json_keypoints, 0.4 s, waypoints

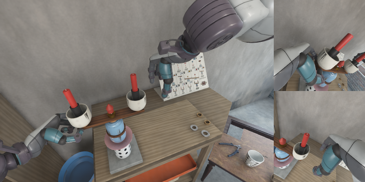R 654 -120 388, 8 9 -99, 97 -25 5, 49, tips 22 12 152, 21 107 155, 9 55 93. L 753 164 290, -28 -89 -37, -95 30 0, 19, tips 24 -30 133, 26 -84 135, 9 -55 78. Camera 374 142 652, 69 -41 -59, -57 -82 -10
{"right": {"points": [644.6, -130.8, 507.5, 620.8, -111.1, 386.5, 687.2, -128.5, 390.2], "thumb": [21.6, 11.9, 152.5], "index": [21.5, 107.4, 154.7], "middle": [8.5, 54.5, 92.7]}, "left": {"points": [785.6, 270.9, 334.8, 733.7, 170.3, 290.4, 771.4, 158.6, 290.4], "thumb": [24.3, -30.1, 133.4], "index": [25.6, -84.5, 135.4], "middle": [8.7, -55.4, 78.3]}}

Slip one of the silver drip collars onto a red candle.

{"right": {"points": [620.0, -200.2, 423.7, 607.1, -173.5, 304.3, 657.2, -192.2, 306.8], "thumb": [23.9, 21.7, 136.2], "index": [23.1, 95.7, 140.8], "middle": [8.6, 54.5, 92.6]}, "left": {"points": [785.8, 270.9, 334.6, 740.9, 168.1, 290.3, 764.4, 160.8, 290.3], "thumb": [24.6, -39.3, 130.3], "index": [27.6, -72.9, 131.1], "middle": [8.7, -55.5, 78.2]}}
